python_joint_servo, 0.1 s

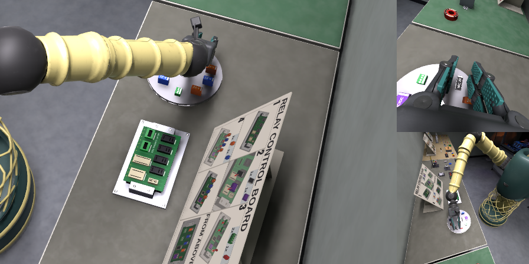R joints 126 8 32 88 34 -25 85, 865 129 76, 21 72 -66, 96 -28 0, 30. Torso joints 531. Camera 765 -838 1296, 6 49 -87, 100 2 8
arm.servo_j([2.200, 0.144, 0.550, 1.540, 0.600, -0.438, 1.479])
arm.gripper.move(0.030)
torso.move(0.531)

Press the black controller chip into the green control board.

arm.servo_j([2.184, 0.143, 0.556, 1.520, 0.595, -0.450, 1.468])
